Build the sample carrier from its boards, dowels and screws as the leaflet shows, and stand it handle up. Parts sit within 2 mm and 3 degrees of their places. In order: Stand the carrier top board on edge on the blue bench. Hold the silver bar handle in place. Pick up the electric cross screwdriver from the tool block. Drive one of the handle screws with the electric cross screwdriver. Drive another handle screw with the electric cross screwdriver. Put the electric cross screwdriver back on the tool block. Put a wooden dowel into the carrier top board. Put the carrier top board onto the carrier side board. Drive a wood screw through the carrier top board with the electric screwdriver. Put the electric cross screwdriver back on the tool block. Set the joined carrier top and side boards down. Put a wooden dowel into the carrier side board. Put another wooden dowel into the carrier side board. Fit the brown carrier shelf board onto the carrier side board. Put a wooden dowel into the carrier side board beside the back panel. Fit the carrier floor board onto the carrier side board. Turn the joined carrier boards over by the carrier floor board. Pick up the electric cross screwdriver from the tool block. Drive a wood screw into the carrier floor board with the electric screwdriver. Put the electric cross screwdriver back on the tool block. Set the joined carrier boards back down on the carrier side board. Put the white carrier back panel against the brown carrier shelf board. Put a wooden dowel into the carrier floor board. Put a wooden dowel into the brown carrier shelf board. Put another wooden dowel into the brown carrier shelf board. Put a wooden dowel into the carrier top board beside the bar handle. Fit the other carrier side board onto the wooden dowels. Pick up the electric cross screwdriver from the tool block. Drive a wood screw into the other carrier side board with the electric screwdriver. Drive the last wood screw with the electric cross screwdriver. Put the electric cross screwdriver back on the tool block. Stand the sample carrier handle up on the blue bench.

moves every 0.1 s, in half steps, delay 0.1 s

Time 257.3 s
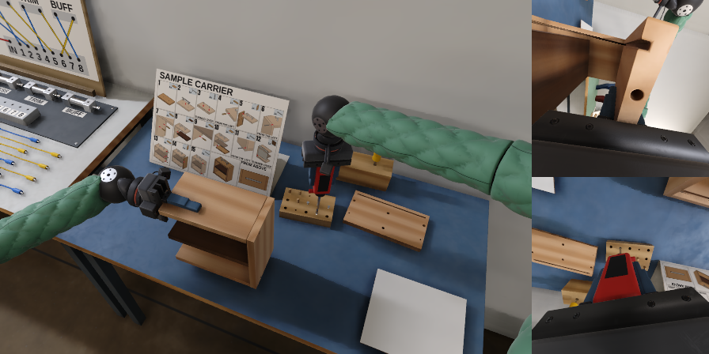C550 R536694410501600500400501493042e612603314 L465676374593499463499400500016e310687323

R501494498
R501490498
R501482498 L500500497
R500476497
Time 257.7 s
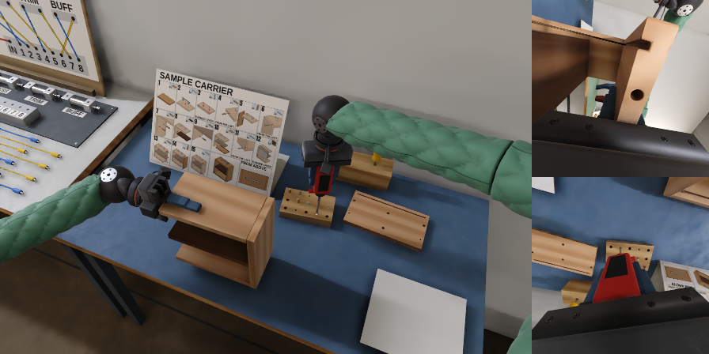C550 R536693410501600500400501493042e612603314 L465676375593499463499400500016e310687323

R500468497
R501462496
R501452496
R500450497
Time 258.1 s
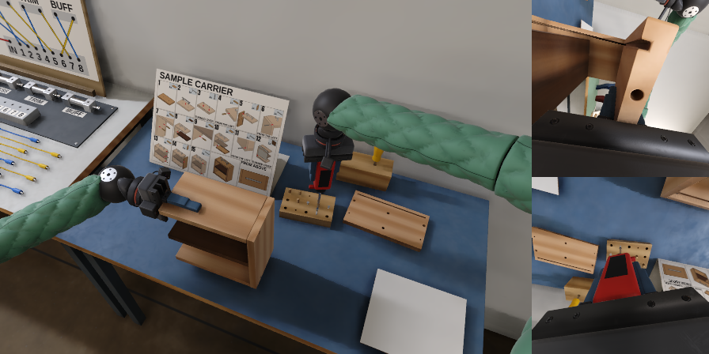C550 R536687410501600500400501493042e612600313 L465676375593499463499400500016e310687323

R501464498
hold
hold
hold
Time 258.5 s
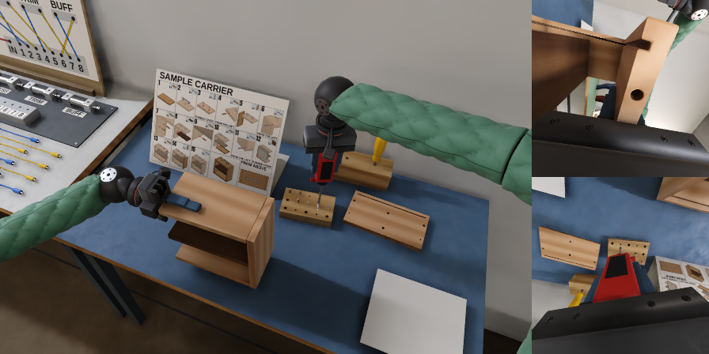C550 R536682410501600500400501493042e613598313 L465676374593499463499400500016e310687323

R500496497
R500496497497504503500
R503494503489518517500
R507494511479534532500
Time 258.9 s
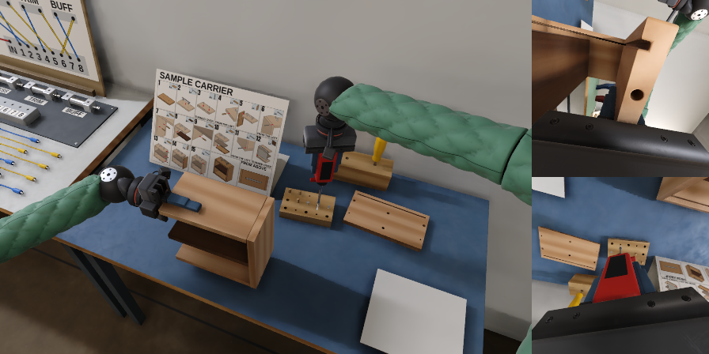C550 R536682410499600498400499495042e613600313 L465676374593499463499400500016e310687323

R512494517471542541500
R510494519470544542500e495562509 Le503502505
R507492519471544541500e494558508
R506490518471544541500e496562502
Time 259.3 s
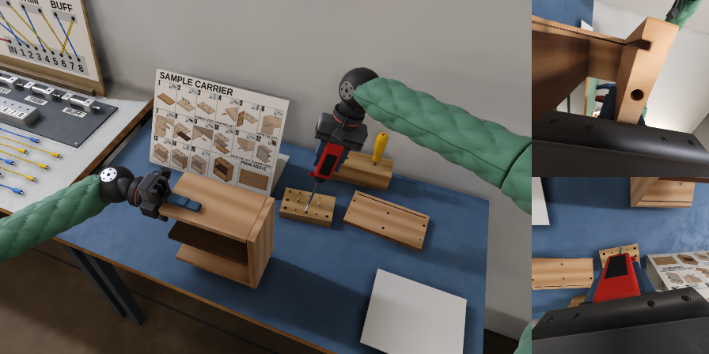C550 R538682414468593483408474527042e614611312 L465676375593499464499400500016e310687323

R507490514471544541500e497566500
R511490509470544542500e503566490
R513488500471544541500e511564481
R515488492471544541500e517564473
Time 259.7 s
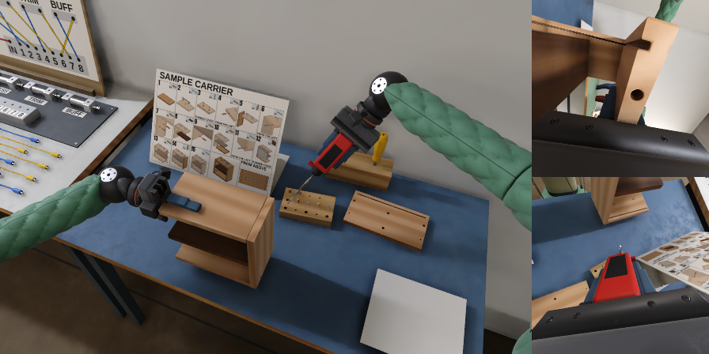C550 R539680417437575480432459561042e617623308 L465676374593499463499400500016e310687323

R515488482470546542500e527560458
R517486470471544544500e535568443
R519486459473544542500e538594423
R519488449471544541500e536614407
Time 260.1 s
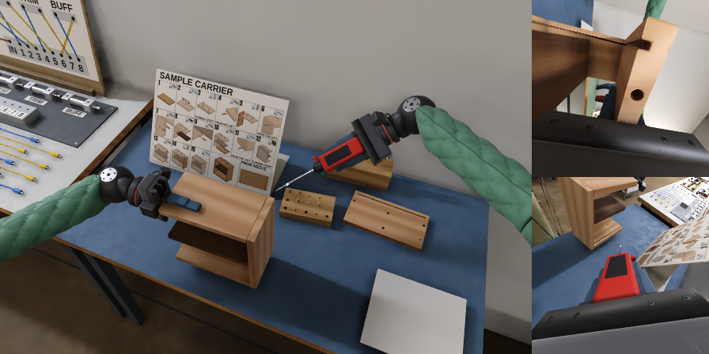C550 R542678414415552489464459584042e623631299 L465676375593499464499400500016e310687323

R525490435470544542500e540604390
R527488427471544544500e542574384
R529488412471542541500e546550369
R529488399475536536500e542534368
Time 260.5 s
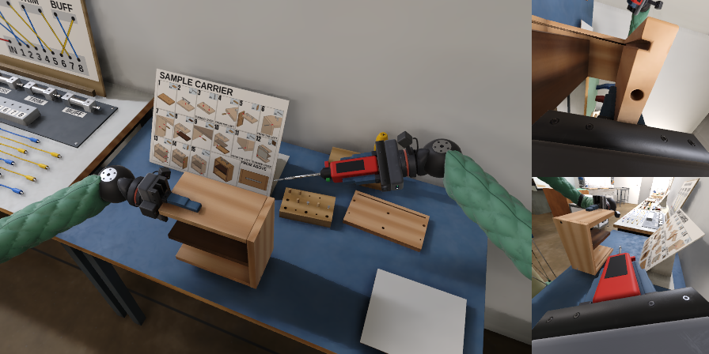C550 R547676400403522514508476597042e636651268 L465676374593499464499400500016e309687323

R528492391480530530500e539522363
R525494386485522524500e531512372
R520496386489516517500
R514496384491512514500
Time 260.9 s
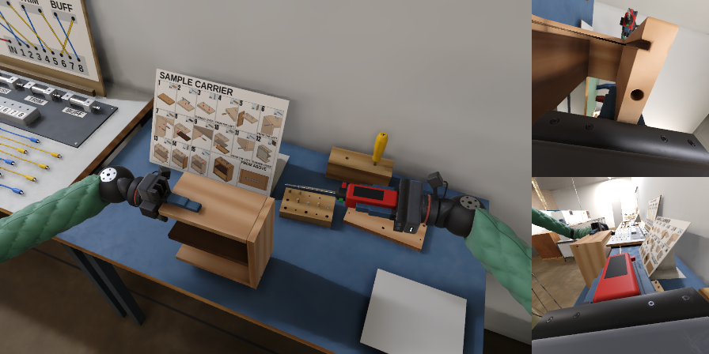C550 R552675381405507530529492595042e643653245 L465676374593499464499400500016e310687323

R504496383494508510500e510508386
R494496386496506507500e502512392
R480498387e500506401
R468496395e498500418
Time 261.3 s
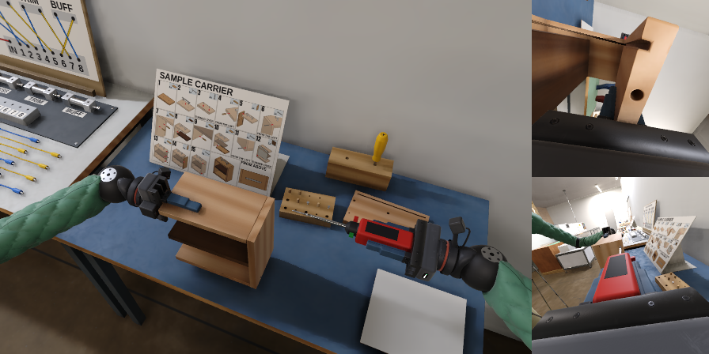C550 R553675354407502538538500593042e646653214 L465676374593499464499400500016e310687323

R445498431e491522458
R435498475e483548499
R450498497e484546516
hold
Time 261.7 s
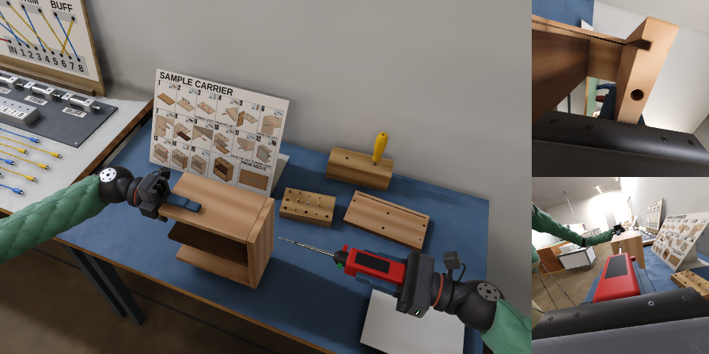C550 R542675343407501537537500593042e644658208 L465676374593499464499400500016e310687323

hold
hold
hold
hold
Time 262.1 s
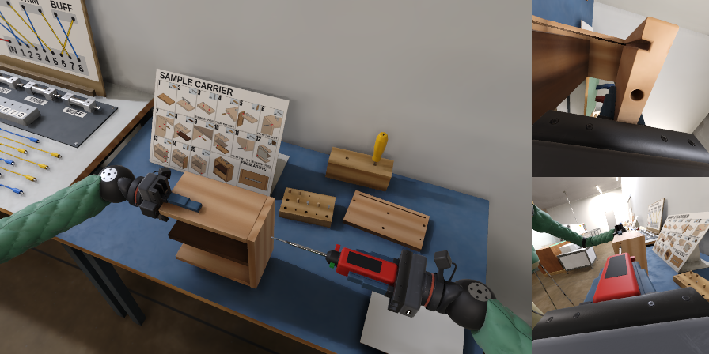C550 R542675343407501537537500593042e644658208 L465676374593499464499400500016e310687323

R497498500
hold
hold
R497496497
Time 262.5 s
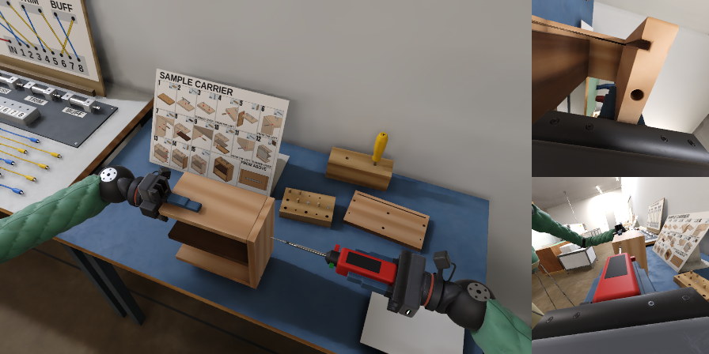C550 R542675343407501537537500593042e644658208 L465676374593499464499400500016e310687323

hold
R498496499
R500496497
R501496496e496512502 L497500495
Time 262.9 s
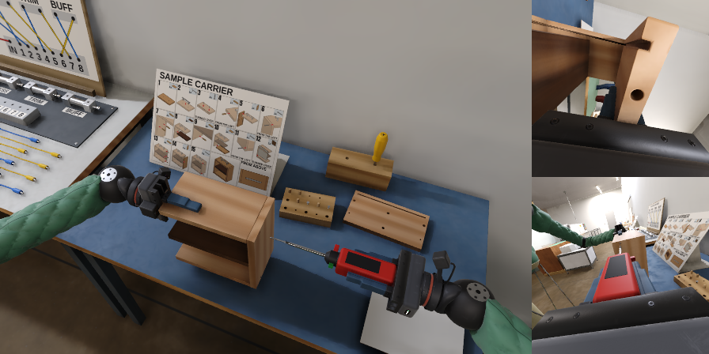C550 R542675343407501537537500593042e644658208 L465676374593499464499400500016e310687323

Re494516501 L496500492
hold
hold
hold
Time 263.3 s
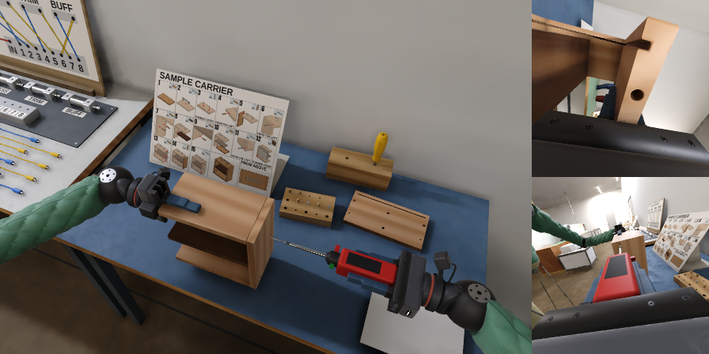C550 R542675343407501537537500593042e643660207 L465676374593499464499400500016e309687323

R484494497500502500500e493518505 L498502499
R470490498500504500500e491528505
R467490499500506500500e488530508
R473492501e489526509
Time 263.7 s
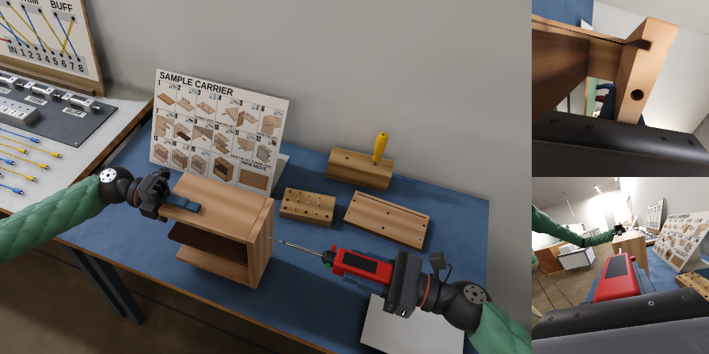C550 R538674343408501539539500592042e642663207 L465676374593499464499400500016e310687323

R479494503e490526512
R481496505500500500500e489528517
R481496507e489528517
R479496506e487528518
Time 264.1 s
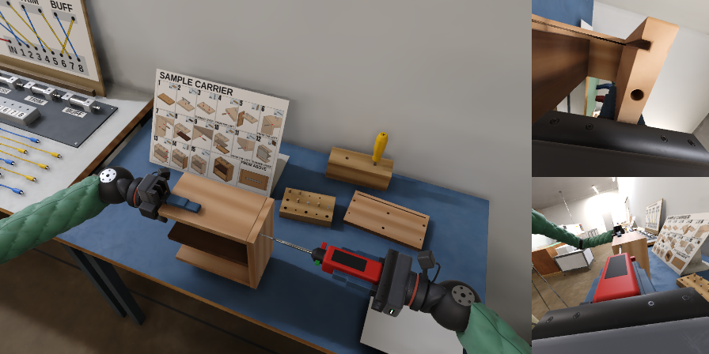C550 R534674344408502540540500592042e640668209 L465676374593499464499400500016e310687323

R486496504e491520514
Re497510510
hold
hold
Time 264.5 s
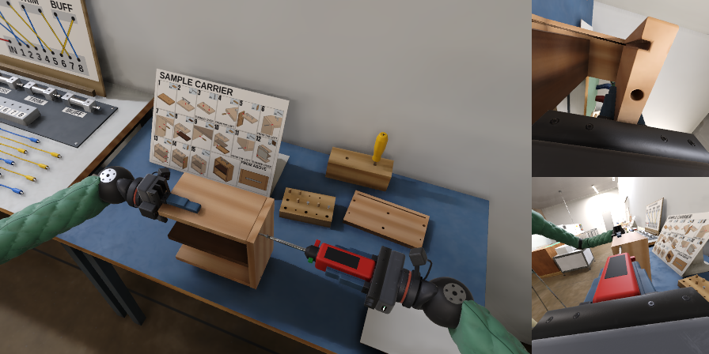C550 R532674345408502540540500592042e639670210 L465676374593499464499400500016e310687323

R497496497
R493496499
R487496503
R486496504
